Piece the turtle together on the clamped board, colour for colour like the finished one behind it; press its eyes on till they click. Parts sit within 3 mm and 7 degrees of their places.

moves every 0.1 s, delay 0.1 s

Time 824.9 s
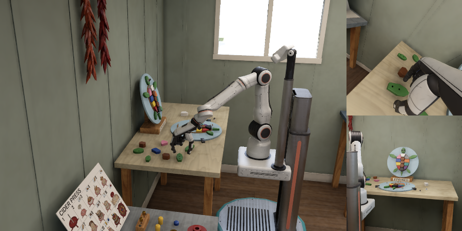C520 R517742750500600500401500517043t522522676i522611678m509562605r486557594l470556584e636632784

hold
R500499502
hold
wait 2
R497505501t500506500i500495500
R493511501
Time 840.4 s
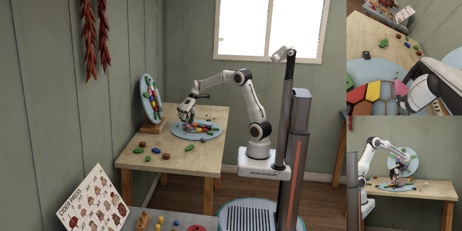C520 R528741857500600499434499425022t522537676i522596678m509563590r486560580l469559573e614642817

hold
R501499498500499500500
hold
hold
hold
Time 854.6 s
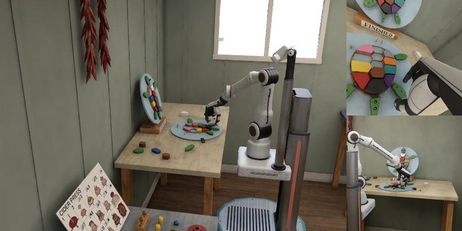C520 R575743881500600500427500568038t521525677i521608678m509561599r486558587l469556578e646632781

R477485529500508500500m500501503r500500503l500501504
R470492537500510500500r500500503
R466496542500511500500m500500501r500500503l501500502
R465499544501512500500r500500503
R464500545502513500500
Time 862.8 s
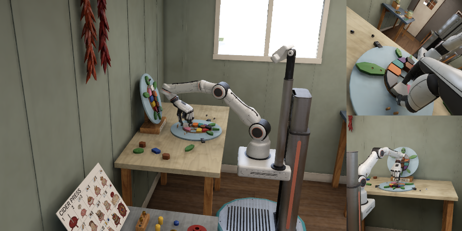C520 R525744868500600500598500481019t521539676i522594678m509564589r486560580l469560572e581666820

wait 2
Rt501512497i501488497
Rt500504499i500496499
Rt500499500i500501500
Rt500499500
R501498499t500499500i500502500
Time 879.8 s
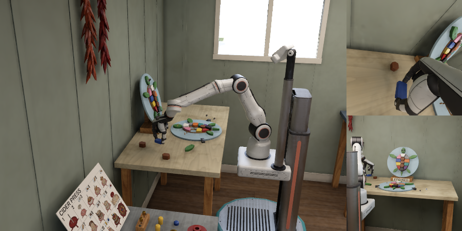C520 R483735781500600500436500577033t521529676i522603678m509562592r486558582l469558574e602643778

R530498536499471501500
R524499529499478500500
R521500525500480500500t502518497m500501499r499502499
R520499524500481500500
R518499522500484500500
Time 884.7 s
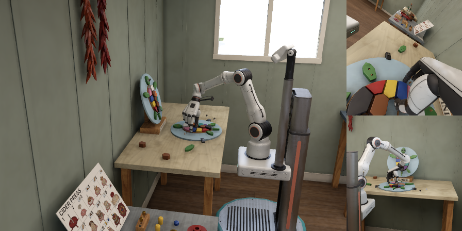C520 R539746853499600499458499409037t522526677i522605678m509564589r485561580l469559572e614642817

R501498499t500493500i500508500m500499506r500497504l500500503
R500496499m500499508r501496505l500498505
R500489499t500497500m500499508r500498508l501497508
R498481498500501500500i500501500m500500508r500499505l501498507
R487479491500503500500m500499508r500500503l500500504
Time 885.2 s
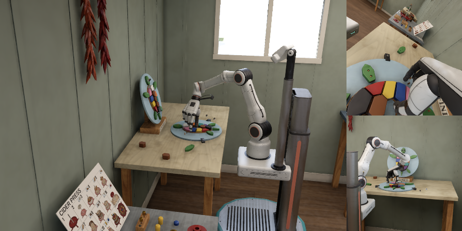C520 R539743852499600499458499409047t522520677i522613678m509562598r486557587l469556579e615642816

R474482481500505500500r500500503l501500502
R462488474501507500500m500500503r500500503l501500502
R455493469501508500500r500500503
R453497467500509501500r500500503l500500502
R452498467500510502500l500499501
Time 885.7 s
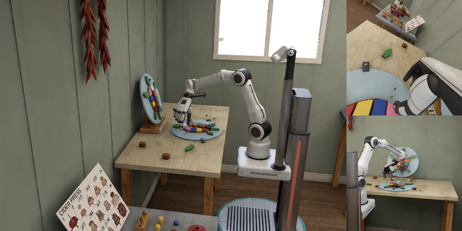C520 R520736840501600500447501415046t521520677i522613678m509562605r486557592l470556583e612641812

R451499466500512502500
R450499466500514502500
R449499465500517502500
R451499466500520502500
R451498466500522503500
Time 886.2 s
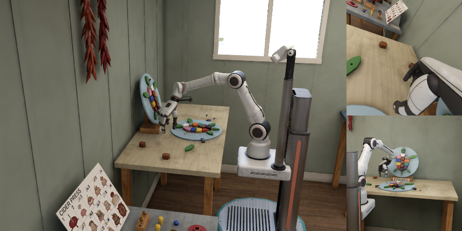C520 R490736819502600500424502435046t521520677i522613678m509562605r486557593l469555584e602644805

R450498466501524503500
R453499467501524502500
R458498470500523503500
R459500472500523503500
R462503474501521503500
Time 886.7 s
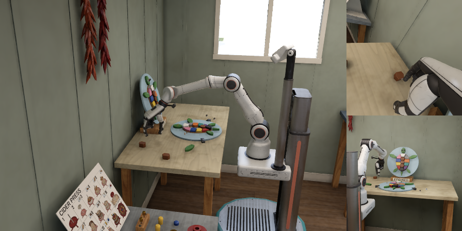C520 R465736801502600499403502475046t521520677i522613678m509562605r486557593l469555584e593648797

R469507479501517502500
R479511486501512502500
R489511493501506502500
R497505498501502502500
hold
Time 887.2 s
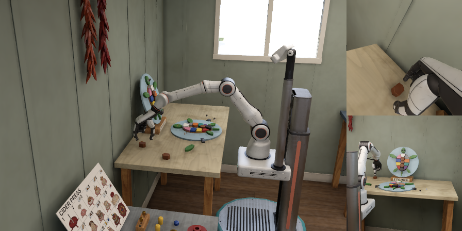C520 R454740794501600500400501493046t521520677i522613678m509562605r486557593l469555584e587652793

hold
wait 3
R501499501
R501499502
hold
hold
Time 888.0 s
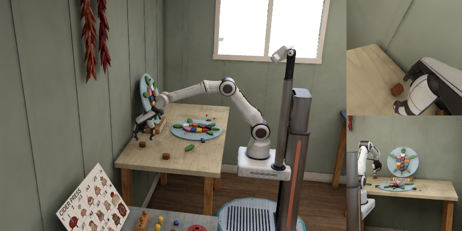C520 R454740795500600500400500493046t521520677i522613678m509562605r486557593l469555584e587652793

hold
R497503499t500505500i500495500
R493507498500501500500
R494511498t500505500i500495500
R498511499t499500500
R500509500t500505500i500494499m500500499r500500499
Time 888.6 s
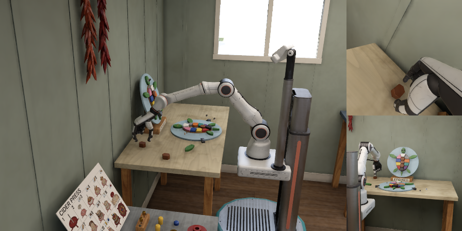C520 R452744794500600500400500494039t521525677i522608679m509562605r486557593l469555584e584654792

R501508500t500501500i500498500m500500501r500500501
R501505500t501504499i500495499m500499500r499500500
Rt500501500i500501500m500500501r500500501
Rt500500501
Rt500499500
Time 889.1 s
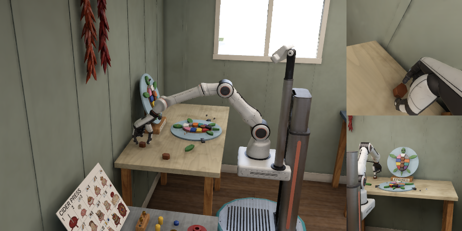C520 R452747794500600500400500494035t521528677i522605678m509562605r486557594l469555584e584655792

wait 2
Rt500506500i500495500
Rt500512500i500489500
Ri500488500
Rt500501500i500497500m500500499r500500499
Rt501506499i501493498m500500497r500500497l501501498
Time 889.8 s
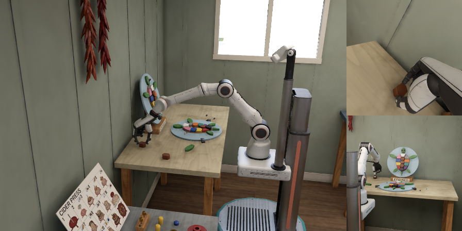C520 R452747794500600500400500494023t521536677i522598679m509562606r486557594l469555584e584655792

Rt501514497i501487496m500499495r500500496l501501496
R501494501t501516496i501486496m500500495r500500496
R501485501t501518495i502484496m500500495r500500496l501501496
R502476501t501518496m500500496r500500496l501501497
R503473501500501500500t501517496m500500496r500501496l501501497
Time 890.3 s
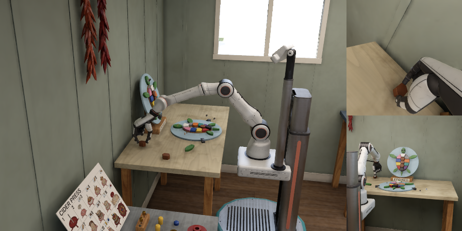C520 R452743794500600500400500494021t522537676i522596678m509562598r486557588l470557579e585653792

R509474506500503500500m500500496r500501496l500501497
R521477513500507500500m500500496r500501496l500501497
R534484522500512500500m500500496r499501496l500501497
R542490527500516500500m500501496r499501497l500501497
R546496529500517499500
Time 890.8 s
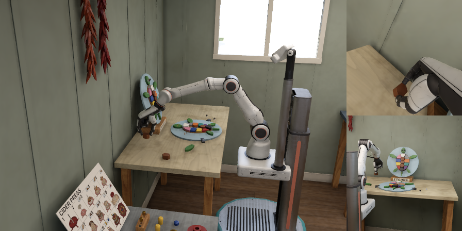C520 R463732801499600500400499509021t522537676i522596678m509562592r486558582l470558574e599644792

R550499531500518499500m500502498r500502498
R552500533500519499500
R550500534501519498500
R549500535501520498500
R548500536501520498500
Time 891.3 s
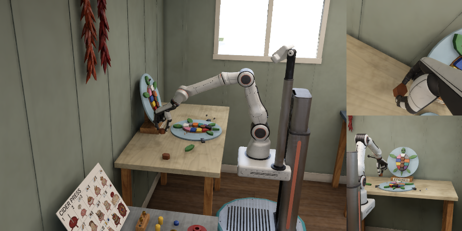C520 R489732819498600499410499543023t522537676i522596678m509564589r486560580l469559572e621635792

R547499537501520498500
R546500540501521498500
R543500540501521498500
R542500542501522498500
R540500543501522498500
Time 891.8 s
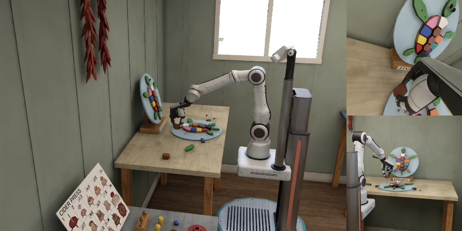C520 R511732838498600499430500572023t522537676i522596678m509564589r486560580l469559572e632633790

R539501545501523498500
R537501544501522498500
R533503539501519498500
R527507531501516498500
R517511519501510499500
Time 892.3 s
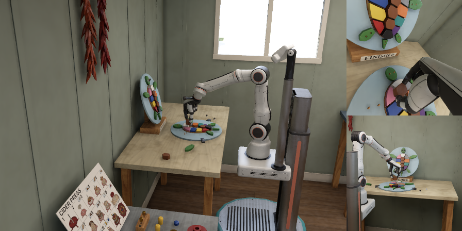C520 R531732862499600499464501593023t522537676i522596678m509564589r486560580l469559572e636632790

R510510511501506499500
hold
hold
hold
hold
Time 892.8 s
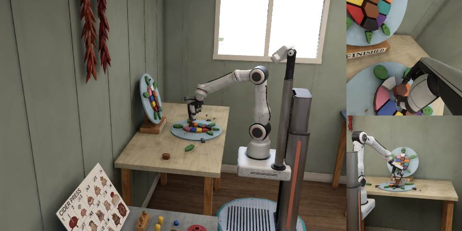C520 R536736867499600499474500597023t522537676i522596678m509564589r486560580l469559572e634633792

hold
R500500499
hold
hold
hold
R500502499
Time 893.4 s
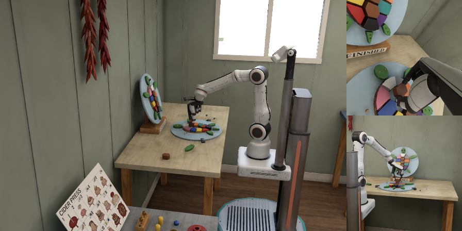C520 R536736867500600500474500597023t522537676i522596678m509564589r486560580l469559572e634633792

R500505498
R501507498
R501506499500501500500
R501507500
R500508500
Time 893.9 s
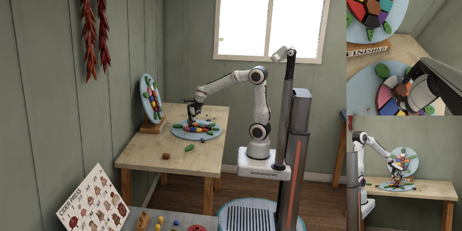C520 R536739866500600500475500597023t522537676i522596678m509564589r486560580l469559572e633633792

R501509500
R501507500
R501504500
hold
hold
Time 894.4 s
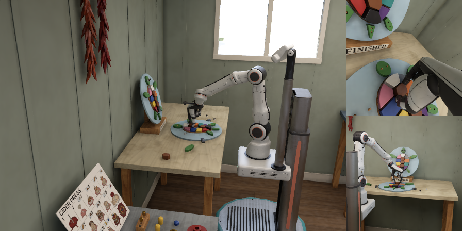C520 R536743867500600500475500597023t522537676i522596678m509564589r486560580l469559572e631633793

Rt501513497i501488497r500501499
R500498500t500504499i500496499
R500499500t500499500i500501500r500499500
Rt500499500r500499500
Rt500498500i500501500
R501498500t500498500i500502500
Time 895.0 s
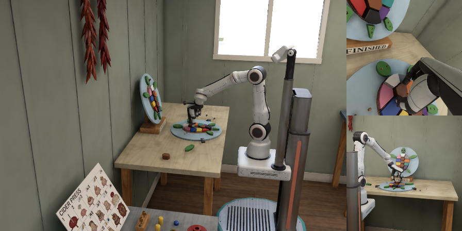C520 R536743867500600500475500597025t521535676i522598678m509564589r486560580l469559572e631633793

Rt500494500i500506500m500499502r500500502l500499502
R500497499t500489500i500512500m500499508r500499502l501496504
R499490495500499500500t500489500m500499508r500498508l501498507
R497483489500498500500i500506500m500500509l501499505
R491484474500495500500i500502500m499499508l500500503
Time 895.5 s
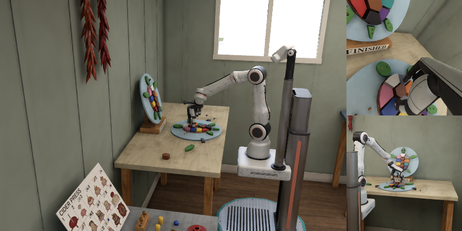C520 R536740865500600500474500597043t521523676i522610678m509563597r486558586l470556578e634633791

R485491459500493500500m499499507r499500503l500500502
R481495449500491500500m500499504r499500503l500500502
R480498443500490500500r500500503l501500502
R479499441499490500500r500500503l501500502
R479500442498490500500r500500503l501500503
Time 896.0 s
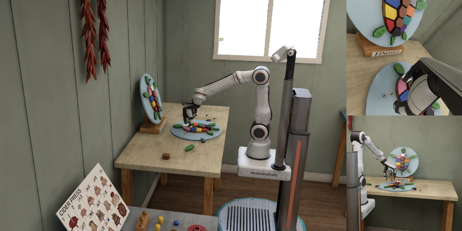C520 R528736843500600501461499592044t521521676i522611678m509562605r486557591l469556582e637632788

R479500442498490500500
R479500441499490500500
R479500442499489500500
R478499441498489500500
R479500441498490500500
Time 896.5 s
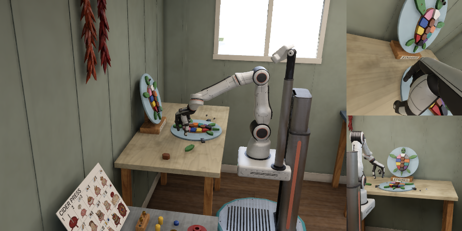C520 R516736811500600502445498583044t521521676i522611678m509562605r486557594l470556584e634632787

R479500442498490500500
R479500442498489500500
R479499442498489500500
R479499441498489500500
R479500443498490501500
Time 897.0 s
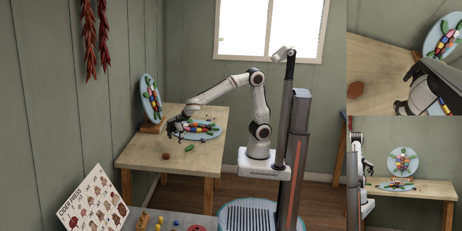C520 R504735775500600501428500570044t521521676i522611678m509562605r486557594l470556584e623635781

R480503446499491501500
R483506454499492500500
R488510468498494500500
R494512483498496501500
R498508493
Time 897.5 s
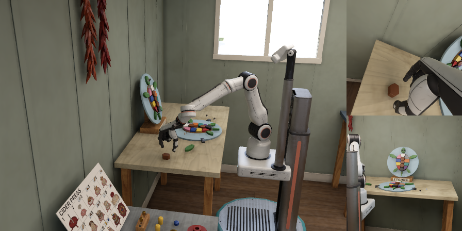C520 R495739751501600501419500559044t521521676i522611678m509562605r486557594l470556584e613638774

hold
hold
hold
hold
hold
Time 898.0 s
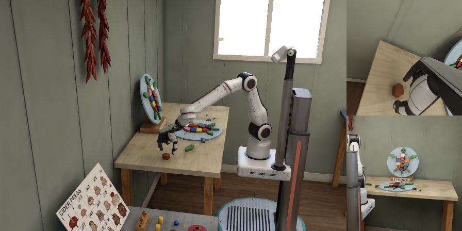C520 R495740750500600500419500558044t521521676i522611678m509562605r486557594l470556584e613638774

R501499502
hold
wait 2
R497506504t500506500i500495500
R494513506500501500500
R496515505
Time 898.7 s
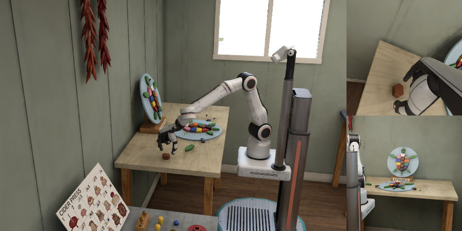C520 R494742751500600500419500558040t521524676i522609678m509562605r486557594l470556584e611639773

R499513502t500502500i500498500
R501508501t500508499i500492499m500500497r500500497l500500498
Rt500501500i500498500m500501500r500499500l500499500
Rt500507499i500493499m500500498r500500498l500500498
Rt500496501i500503501m500500502r500500502l501500501
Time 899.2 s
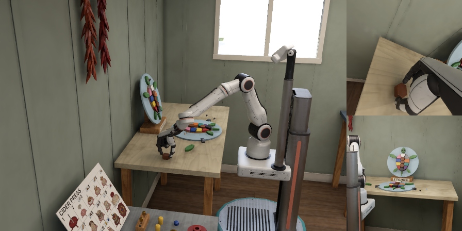C520 R493747751500600500419500559030t522531676i522602677m509562604r486557592l469555583e609640773

Rt500500501i500500501
Rt500504501i500495501
Rt500502500i500496500
Rt500506499i500494499m500500499r500500499l500500499
Rt500502500m499500500r500500499l500500501
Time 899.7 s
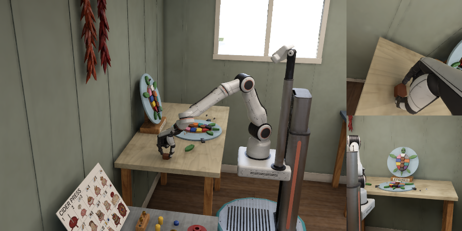C520 R493747751500600500419500559025t522534676i522598678m509562605r486557594l470556584e609640773

Rt500504500i500495500
Rt500504499i500495499l501500500
Rt501511497i501489497m500500496r500500496l501500496
R501497501t501516496i502483495
R501489501i502485496m501500495r500500496l501501496
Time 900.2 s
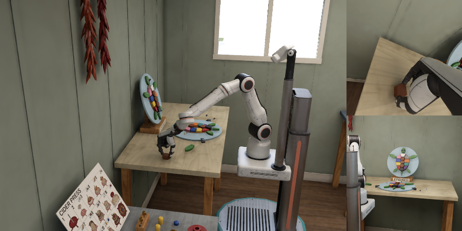C520 R493747751500600500419500559022t522535676i522596678m509562603r486557591l470556582e609640773

R501480501t501516496i502484496m500500495r500500496l501501496
R502475502r500501496
R504474506500502500500m500500496r500501496l500501497
R509476517500507500500t501516497m500500496r500501496l500501497
R515481530500511500500
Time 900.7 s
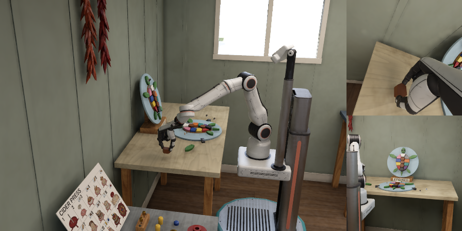C520 R494735755500600500422500563022t522536676i522595677m509562595r486558584l470557576e614638775

R520489540500515500500m500500496r499501497l500501497
R524494548500519499500
R525498551500521499500m500501497r499502498l500501498
R526499554501521499500
R527500554501521499500m500502498r500502498l500501499
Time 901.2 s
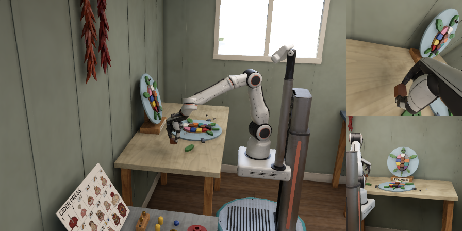C520 R506732780499600499448501585022t522536676i522595677m509563590r486560581l469559573e623635781

R527500555501522499500
R527500554501521499500
R526500553501521499500
R526500553502521499500
R526500554502522499500
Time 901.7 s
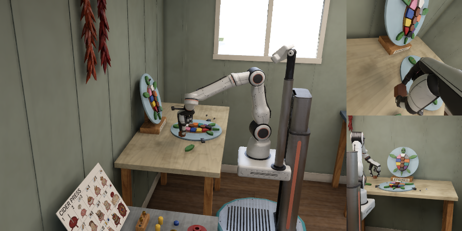C520 R520732810499600499486501599023t522536676i522595677m509564589r486561579l469560572e628633786

R527500554501522499500
R527501554501522499500
R527500553501521499500
R526500553501521499500
R526500554502521499500
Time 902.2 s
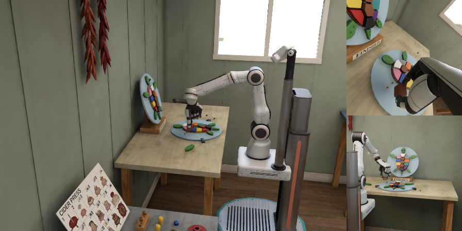C520 R534732839499600498526502597023t522536676i522595677m509564589r486561579l469560572e628633790

R526501553502521498500
R524503547501519499500
R521505541501517499500
R516509530501512499500
R508511518502507499500
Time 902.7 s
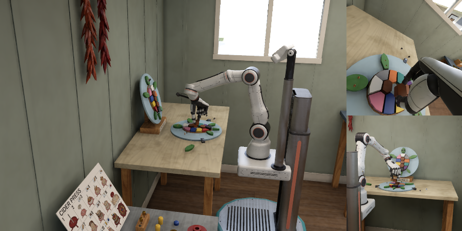C520 R545733862499600498555502584023t522536676i522595677m509564589r486561579l469560572e623635795

R504508508
hold
hold
hold
hold
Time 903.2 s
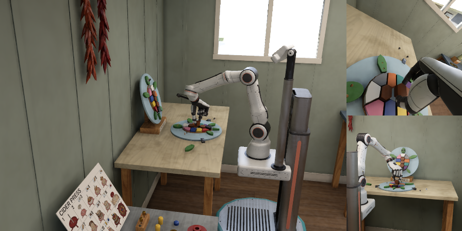C520 R547736865500600500558500582023t522536676i522595677m509564589r486561579l469560572e620635797

hold
hold
R500500499
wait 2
R501499500
hold
R501503500
R500507500500501500500
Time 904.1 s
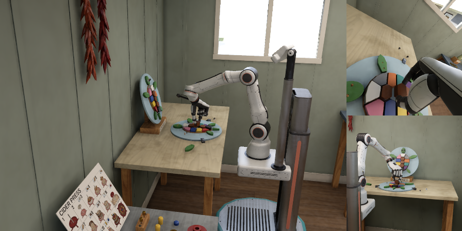C520 R546736865500600500558500582023t522536676i522595677m509564589r486561579l469560572e620636797

R500509500
R500509500
R501509500
R501509500
R501506500
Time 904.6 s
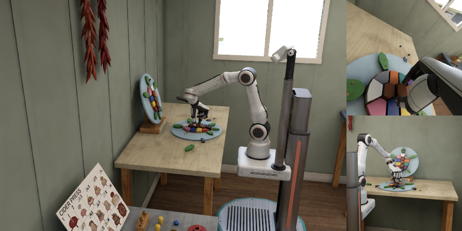C520 R546742865500600500559500581023t522536676i522595677m509564589r486561579l469560572e618636798

hold
hold
hold
R501498500t501508498i501492498
Rt499500500i500499500
Rt500499500i500501500
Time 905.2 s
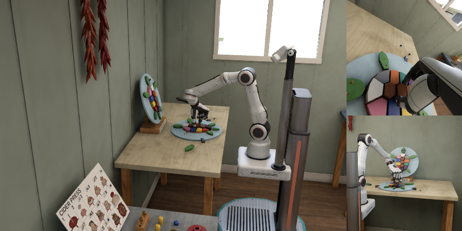C520 R546743865500600500559500581024t522535676i522596677m509564589r486561579l469560572e618636798

R500500500t500499500i500502500
Rt500498500i500502500
R501499500t500498500i500502500
R501498500t500492500i500508500m500498506r500500504l501497503
R501497499t500490500i499511500m500497510r500498505l500498504
R500490495500502500500m500499512r500497510l501497508
